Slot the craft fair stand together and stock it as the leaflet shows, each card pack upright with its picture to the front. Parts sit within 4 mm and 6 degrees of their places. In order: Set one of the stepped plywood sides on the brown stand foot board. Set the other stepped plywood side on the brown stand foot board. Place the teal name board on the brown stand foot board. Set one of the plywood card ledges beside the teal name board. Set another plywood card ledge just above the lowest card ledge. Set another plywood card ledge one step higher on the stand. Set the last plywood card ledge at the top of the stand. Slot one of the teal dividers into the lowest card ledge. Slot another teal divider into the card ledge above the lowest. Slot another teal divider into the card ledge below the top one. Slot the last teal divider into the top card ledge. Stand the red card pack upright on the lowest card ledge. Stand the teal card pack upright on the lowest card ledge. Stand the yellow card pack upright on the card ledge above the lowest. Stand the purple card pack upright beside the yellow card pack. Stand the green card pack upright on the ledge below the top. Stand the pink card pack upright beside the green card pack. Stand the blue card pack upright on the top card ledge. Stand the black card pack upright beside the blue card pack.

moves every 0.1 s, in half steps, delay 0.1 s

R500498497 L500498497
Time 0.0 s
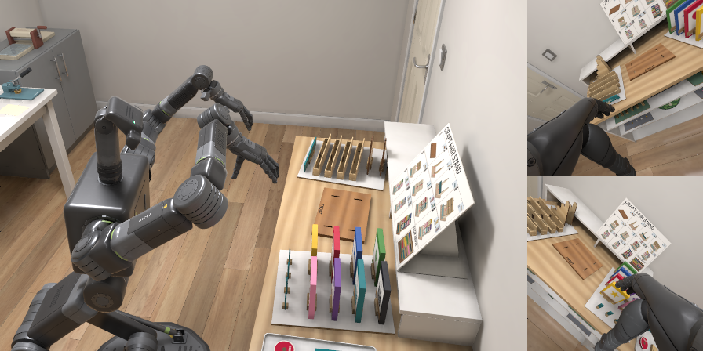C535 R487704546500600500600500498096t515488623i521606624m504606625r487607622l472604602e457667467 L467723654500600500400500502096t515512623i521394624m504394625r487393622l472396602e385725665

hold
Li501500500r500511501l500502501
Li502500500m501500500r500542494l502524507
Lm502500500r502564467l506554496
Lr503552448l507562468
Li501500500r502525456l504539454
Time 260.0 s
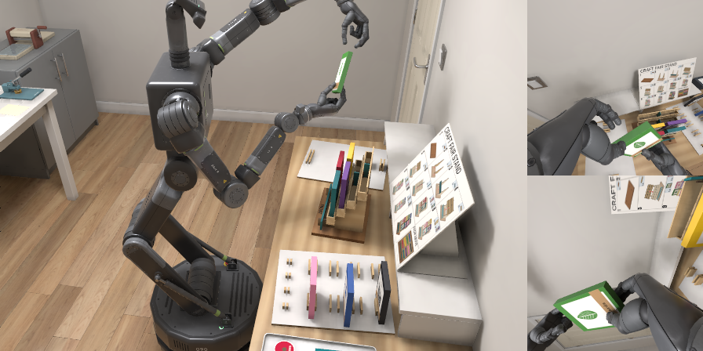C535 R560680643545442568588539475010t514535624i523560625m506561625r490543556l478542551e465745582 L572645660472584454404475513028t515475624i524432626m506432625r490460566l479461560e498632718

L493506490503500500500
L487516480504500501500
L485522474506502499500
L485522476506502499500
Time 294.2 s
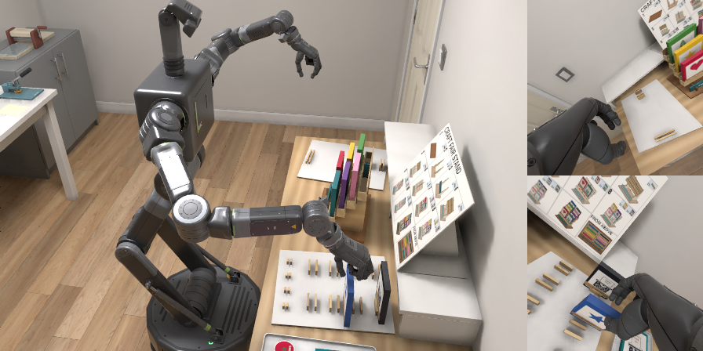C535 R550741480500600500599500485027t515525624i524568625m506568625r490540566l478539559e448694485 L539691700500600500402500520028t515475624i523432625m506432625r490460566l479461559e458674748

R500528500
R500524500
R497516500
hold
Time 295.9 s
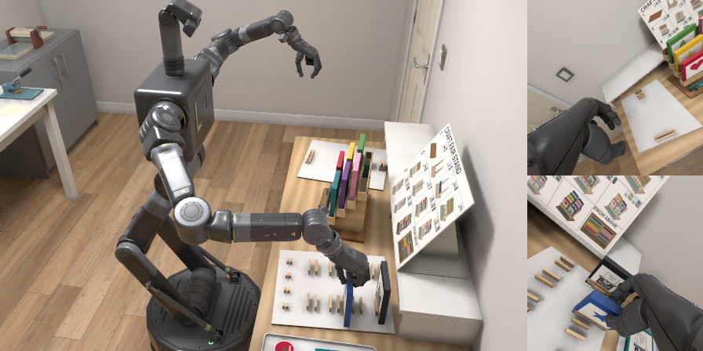C535 R551747480500600500599500485014t515530625i524558626m507560625r490540566l478539559e449696485 L539691700500600500402500520028t515475624i523432625m506432625r490460566l479461559e458674748

Rt502520493i499492497m499490496l501500497
Rr500500497
Rt502518494i499491497r500500497l500500498
Rl500500498
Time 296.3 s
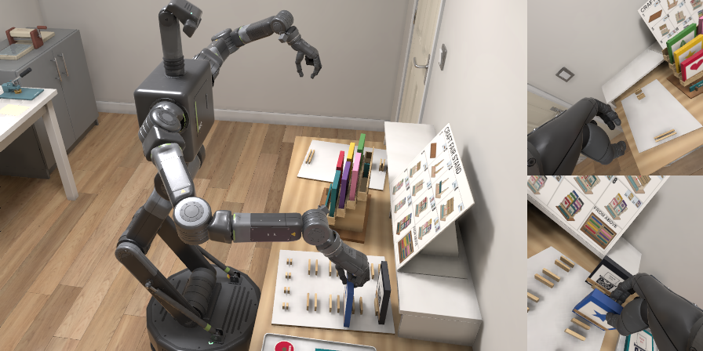C535 R551747480500600500599500485010t515533624i524559625m506559625r490540562l479539556e448696485 L539691700500600500402500520028t515475624i523432625m506432625r490460566l479461559e458674748

Rr500500497l500500498
hold
R500488500r500501497l500501498
R500472500
R500450500
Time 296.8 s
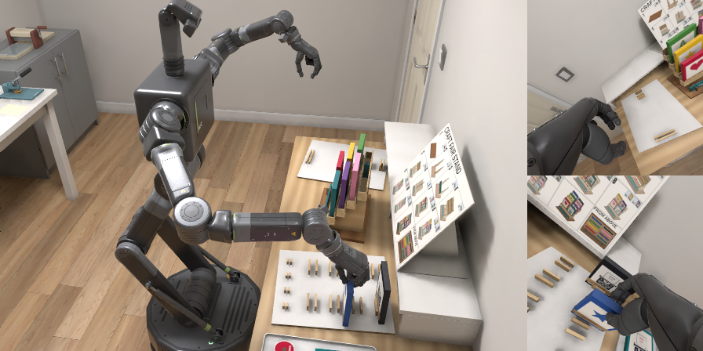C535 R551746480500600500599500485010t515533624i524559625m506559626r490540558l479540553e449696485 L539691700500600500402500520028t515475624i523432625m506432625r490460566l479461559e458674748

R499432504r500501498l500501498
R504418515
R507410530
R513406547m500490495r499502499
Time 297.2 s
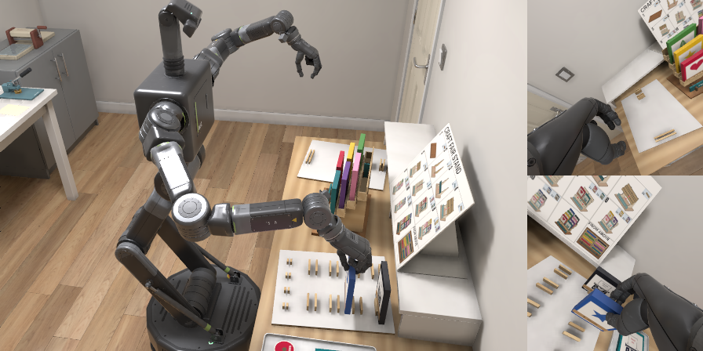C535 R551733482500600500599500485010t515533624i524559625m506559626r490541556l478541551e449692484 L539691700500600500402500520028t515475624i523432625m506432625r490460566l479461559e458674748

R516410559500502500500
R519410569e536470509
R523408577500502500500e545466513
R524404582500502500500
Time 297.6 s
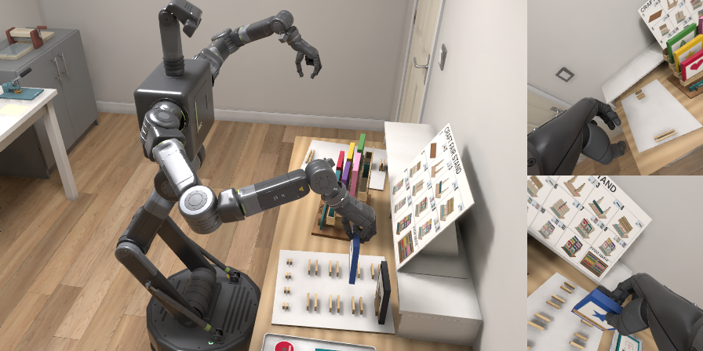C535 R554715493500600500599500484010t515533624i524559625m507559625r490543556l478541551e454687485 L539691700500600500402500520028t515475624i523432625m506432625r490460566l479461559e458674748

R524404585500504500500
R524400585
R522404584500502500500
R522410581500502500500
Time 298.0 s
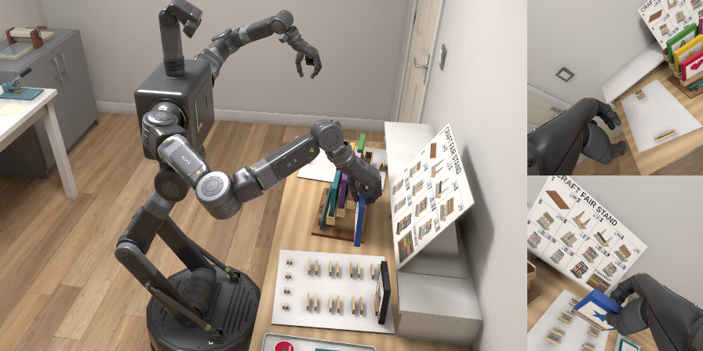C535 R559696510501600500598500482010t515533624i524559625m507559625r490543556l478541551e465680491 L539691700500600500402500520028t515475624i523432625m506432625r490460566l479461559e458675747

R522420578
R522432578500502500500
R524442585500502500500
R525456591498504499500e551464553
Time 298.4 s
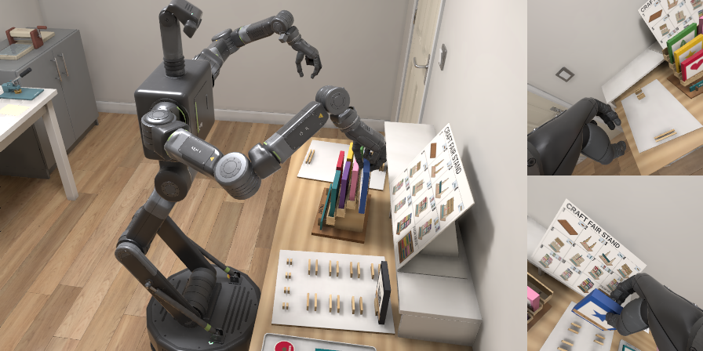C535 R564681527500600500598500481010t515533624i524559625m507559625r490543556l478541551e477672499 L540691700500600500402500520028t515475624i523432625m506432625r490460566l479461559e458675747

R526470596e545466556
R528482600500504500500
R530492607500504500500
R531496615501504498500
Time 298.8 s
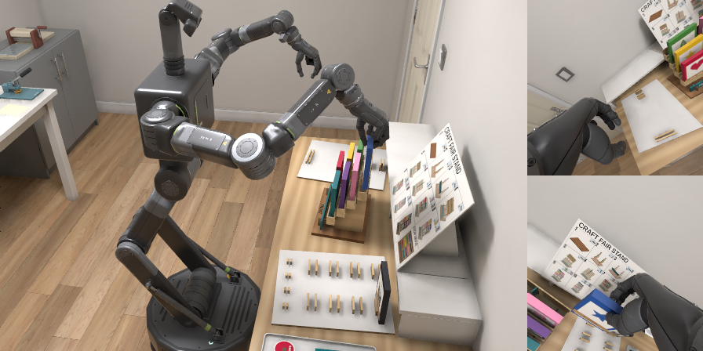C535 R570676546500600500598500478010t515533624i524559625m507559625r490543556l478541551e486666511 L540691701500600500402500520028t515475624i523432625m506432625r490460566l479461559e457674748

R532496618500504497500
R534496622
R534498622498504499500
R533498624501504498500
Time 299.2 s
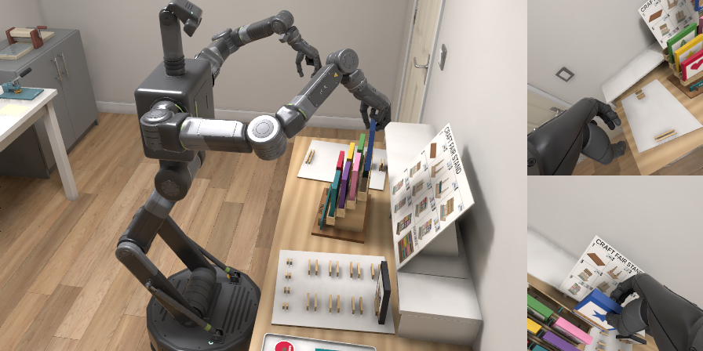C535 R577676570501600499597499476010t515533624i524559625m507559625r490543556l478541551e495663529 L540691701500600500402500520028t515475624i523432625m506432625r490460566l479461559e458674748

R531498623501504498500e521466620
R529504611e510452614
R527514602500504497500e497452608
R519526572e498474580
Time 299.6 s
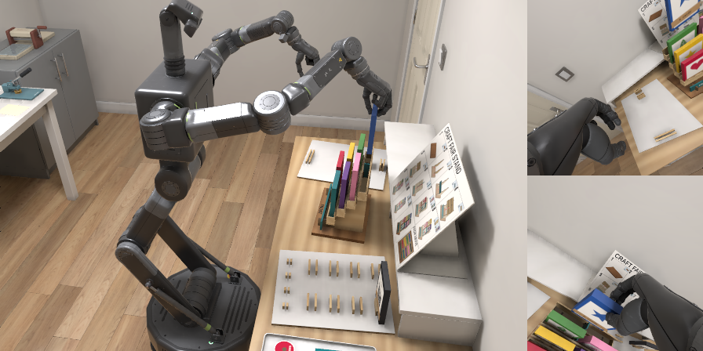C535 R583677595500600499596499473010t515533624i524559625m507559625r490543556l478541551e499656552 L540691701500600500402500520028t515475624i523432625m506432625r490460566l479461559e458674747

R508542536e501496536
R501542506e503506500
R498524493
R498506493
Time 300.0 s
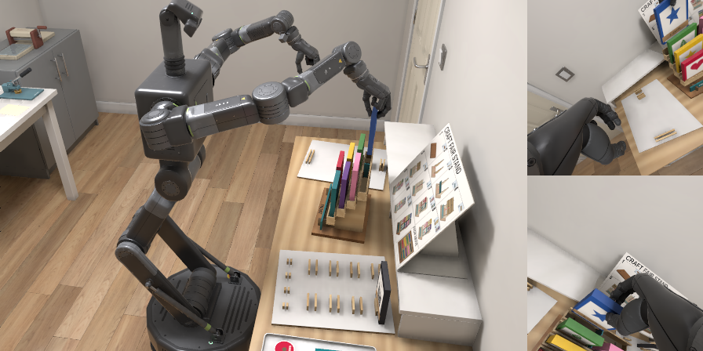C535 R585685602502600499596498472010t515533624i524559625m507559625r490543556l478541551e499653561 L540691701500600500402500520028t515475624i523432625m506432625r490460566l479461559e458674747

hold
hold
hold
hold
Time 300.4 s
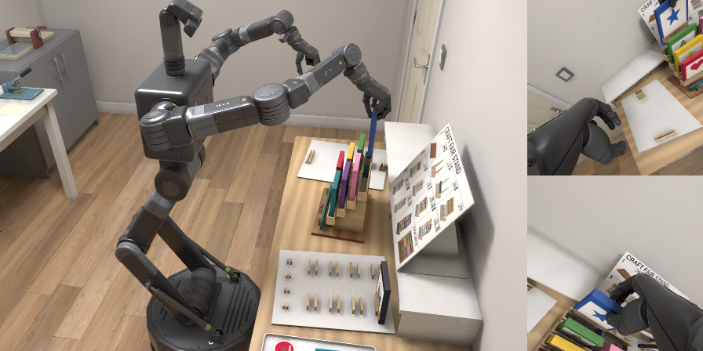C535 R585685602502600499596498472010t515533624i524559625m507559625r490543556l478541551e499654560 L539691701500600500402500520028t515475624i523432625m506432625r490460566l479461559e458674747

R496496495
R495494494
hold
hold
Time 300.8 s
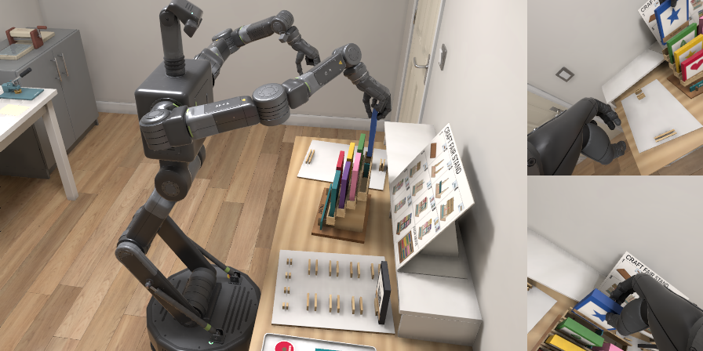C535 R585685601502600499596498472010t515533624i524559625m507559625r490543556l478541551e499654560 L540691700500600500402500520028t515475624i523432625m506432625r490460566l479461559e458674747

hold
R490514500499498502500
R487530500
R491540498
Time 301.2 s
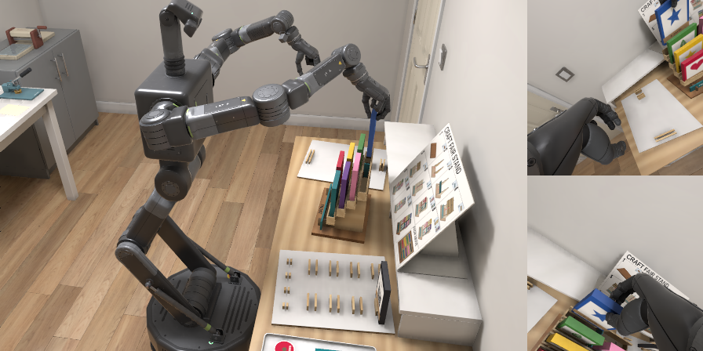C535 R584687602501600499596499473010t515533624i524559625m507559625r490543556l478541551e499654559 L539691701500600500402500520028t515475624i523432625m506432625r490460566l479461559e458674747

R498540496
R501538496
R501534498
R500530497
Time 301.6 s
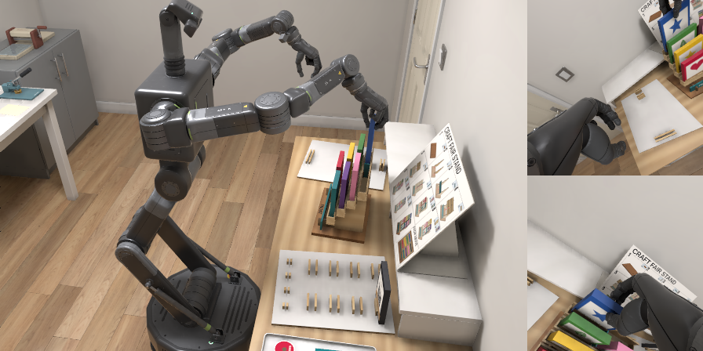C535 R585695602501600499596499473010t515533624i524559625m507559625r490543556l478541551e500659557 L540691700500600500402500520028t515475624i523432625m506432625r490460566l479461559e458674747

R496526499
R495516496t500518494i498492497
R497504498
hold
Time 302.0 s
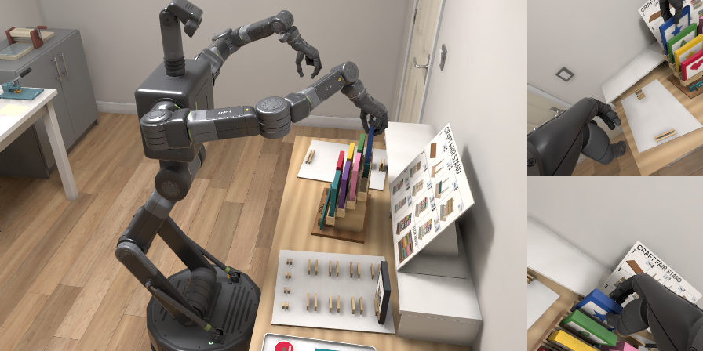C535 R585700602501600499596499473010t515533624i524559625m507559625r490543556l478541551e501662556 L540691700500600500402500520028t515475624i523432625m506432625r490460566l479461559e458674747

hold
R496504499
R496512499500502500500
R496518499
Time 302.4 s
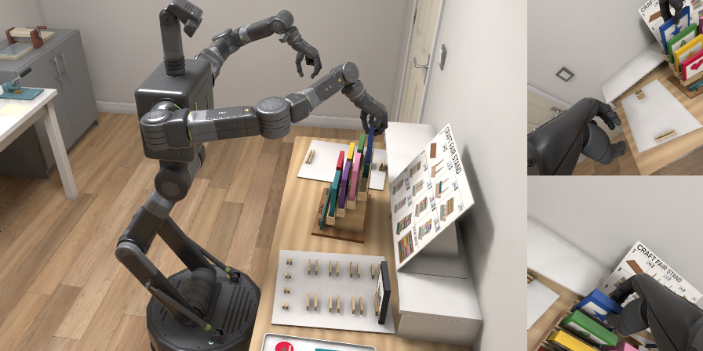C535 R584701602501600499596499473010t515533624i523559625m507559625r490543556l478541551e501662556 L540691701500600500402500520028t515475624i523432625m506432625r490460566l479461559e458674747

R496518499t501514496i499494498m499492496
R496512499t500505499i500498500m500497499
Rt500499500i500501500m500501500
Rt500499500i500501500
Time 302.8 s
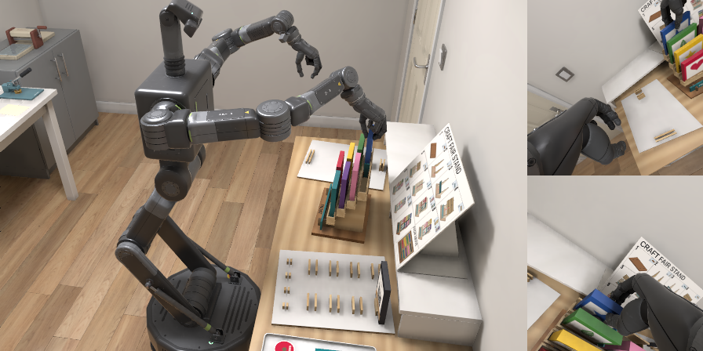C535 R584704602501600499596499472012t515532625i523559625m507559625r490543556l478541551e501664556 L540691700500600500402500520028t515475624i523432625m506432625r490460566l479461559e458674747

Rt500499500i500502500m500502500
Rt500498500i500503500m500502500
Rt500495500i500506500m500507500r500499501l500499501
Rt500494500i500506500m500507500r500499502l501498503
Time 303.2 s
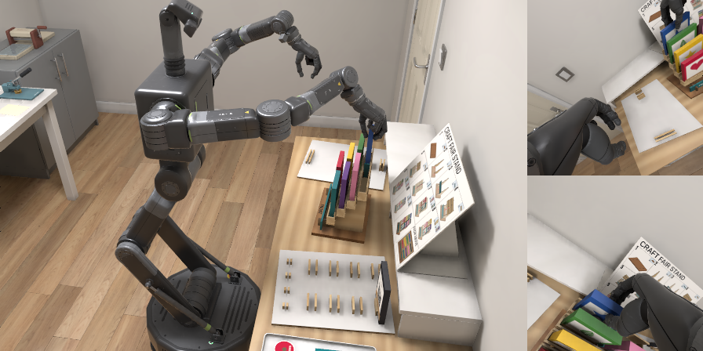C535 R584704602501600499596499472017t515530625i523562625m507562626r490543556l478541551e501664556 L540691700500600500402500520028t515475624i523432625m506432625r490460566l479461559e458674747

Rt500496500i500505500r500498506l501498505
Rm499502500r500499504
Rr500499506
Rr500499505l500500502
